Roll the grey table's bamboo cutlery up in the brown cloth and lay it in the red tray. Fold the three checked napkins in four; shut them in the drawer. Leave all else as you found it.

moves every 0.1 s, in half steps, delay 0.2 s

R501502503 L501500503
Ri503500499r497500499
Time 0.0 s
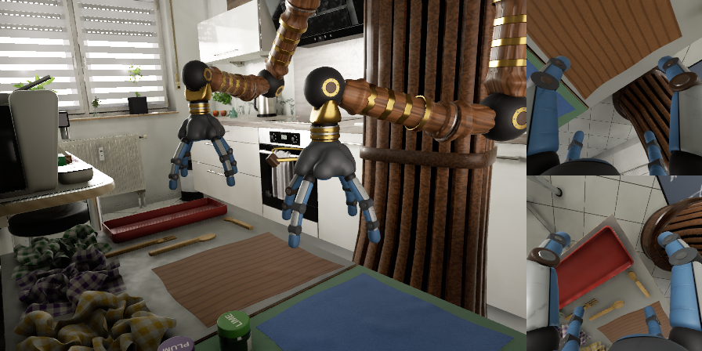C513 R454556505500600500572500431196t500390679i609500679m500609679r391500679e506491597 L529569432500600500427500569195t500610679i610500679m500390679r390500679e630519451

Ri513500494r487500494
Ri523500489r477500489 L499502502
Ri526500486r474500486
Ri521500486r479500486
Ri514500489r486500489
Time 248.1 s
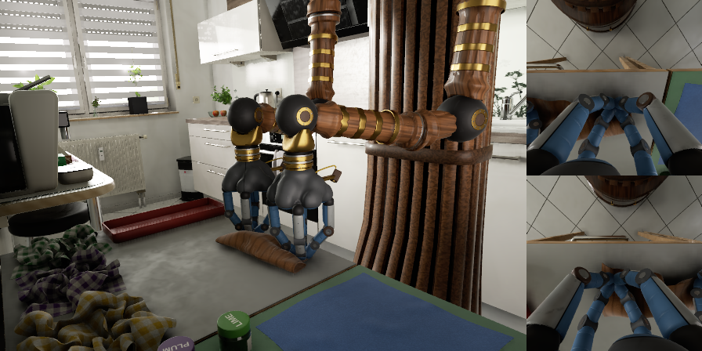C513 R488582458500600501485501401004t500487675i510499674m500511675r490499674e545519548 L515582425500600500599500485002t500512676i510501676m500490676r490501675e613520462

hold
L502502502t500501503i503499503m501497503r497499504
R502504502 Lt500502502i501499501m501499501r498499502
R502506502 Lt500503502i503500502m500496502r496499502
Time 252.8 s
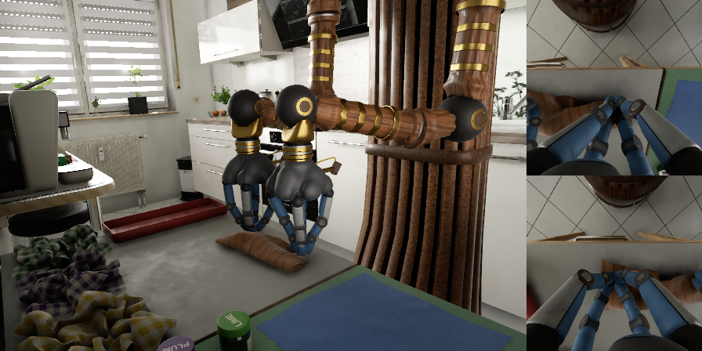C513 R488577459500600500485500401005t500488679i513500680m500512680r488500680e545519548 L515577425500600500599500485002t500513683i509501683m500491683r490502683e613520462

Rt500504498i494500497m500493497r506500497 Lr503500495
Rt500507496i491500495m500490495r509500495 Lt500493496i494501495m500507495r506501495
R501494504 L500496502t500493496i492501495m500508495r508501495
R501486504 L500490502t500493496i491501495m500509495r509501495
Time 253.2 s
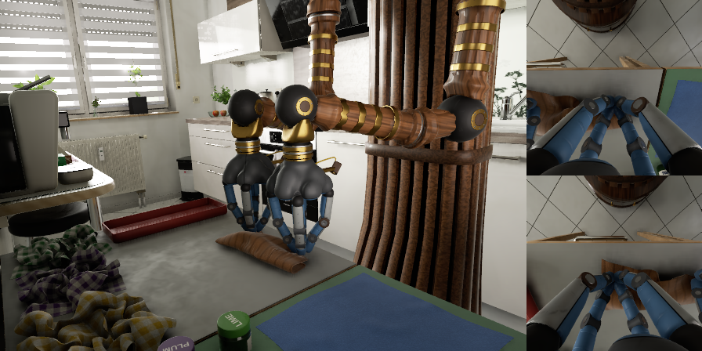C513 R488578459500600500485500401003t500489680i512500680m500511681r489500680e545519548 L515577425500600500599500485003t500512681i511500682m500488682r489500682e613520462

R501484504t500506497 L499490504
R502486502i492500496r508500496 L501492504
R502490502 L500494502i492501495r508500495
R502494502 L500496502
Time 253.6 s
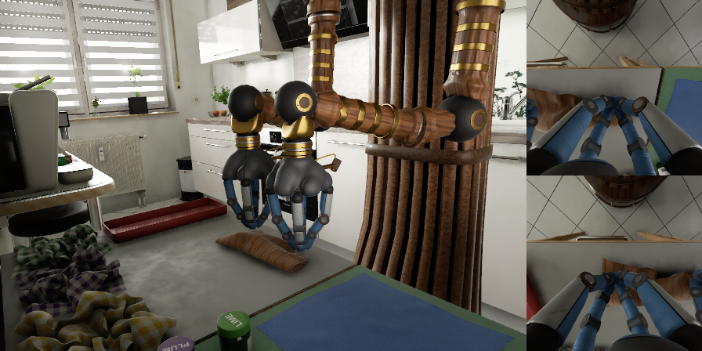C513 R489574459500600500485500401002t500489680i511500680m500511681r489500680e545519548 L515575425500600500599500485002t500511681i511500681m500489681r489500681e613520461

Rm501491495 Lm501508495
Li492500496r508500496
Ri492499496m501492495 Lt500494497
Rm500492495r507500496 Lr507500496
Rt500505497
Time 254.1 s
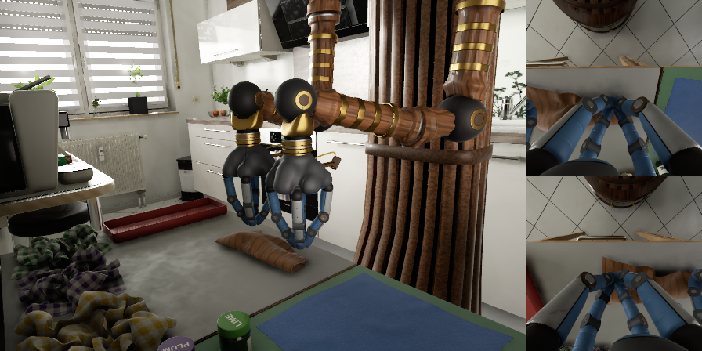C513 R489573459500600500485500401003t500489680i511500680m501511680r489500680e545519548 L514574425500600500599500485002t500511680i511500681m500488681r489500681e612519461

R500504502i493499496 L496502499t500495497i493501496
R498508502m500492496 L493502496m500508496
R496514499i493500496 L489506494r507500496
R496518499 L490510492t500495497
R500520502 L493512494i493501496
R501520504m501492496 L498514500
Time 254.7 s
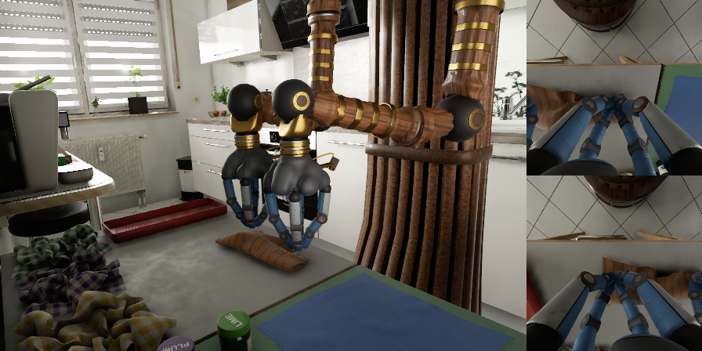C513 R488575459500600500485500401003t500489680i511500680m500511680r489500680e545519548 L513575424500600500599500485003t500511680i511500680m500488681r489500680e611519460

R502516502r506501496 L501514504t500493497i491501497m500509497r508500497
R500512502i494500496 L501510504t500488494i481501494m500519494r517500494
L500508502t500483491i474500489m500526489r525500490
Ri493500496m500492496r507500497 L500504502t500482490i473500486m500528486r527500487
